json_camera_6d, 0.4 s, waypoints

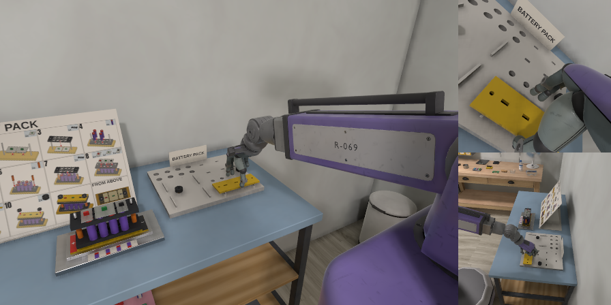R 22 82 896, 0 91 42, -47 -37 80, 64, tips 15 8 122, 24 87 123, 6 88 123, -9 32 78, -18 32 70. Base. Camera 1317, 0 -91 -42
{"arm": {"position": [0.022, 0.082, 0.896], "rotation": [-0.883, 0.195, -0.427, -0.470, -0.375, 0.799], "gripper": 0.064, "thumb": [0.015, 0.008, 0.122], "index": [0.024, 0.087, 0.123], "middle": [0.006, 0.088, 0.123], "ring": [-0.009, 0.032, 0.078], "little": [-0.018, 0.032, 0.070]}, "base": [0.000, 0.000, 0.000]}

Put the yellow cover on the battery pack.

{"arm": {"position": [0.022, 0.095, 0.901], "rotation": [-0.883, 0.195, -0.427, -0.469, -0.374, 0.800], "gripper": 0.065, "thumb": [0.015, 0.007, 0.122], "index": [0.024, 0.087, 0.123], "middle": [0.006, 0.087, 0.123], "ring": [-0.008, 0.032, 0.078], "little": [-0.018, 0.033, 0.071]}, "base": [0.000, 0.000, 0.000]}
